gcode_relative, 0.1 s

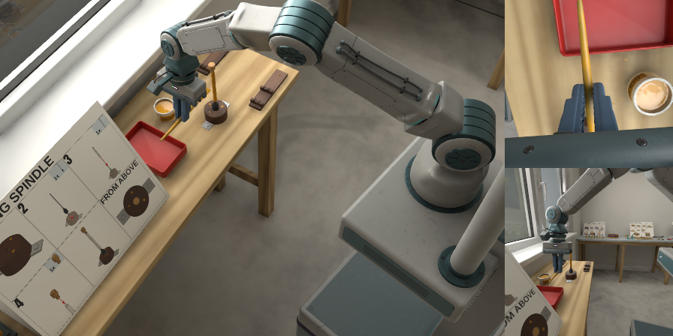R 645 222 89, -2 14 -99, 99 17 0, 9. Base. Camera -137 807 1276, 38 -41 -83, -74 -68 -1

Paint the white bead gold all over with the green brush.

G91 G1 X11.5 Y-4.0 Z10.9 A-0.2 B-0.1 C-3.7 S0.0
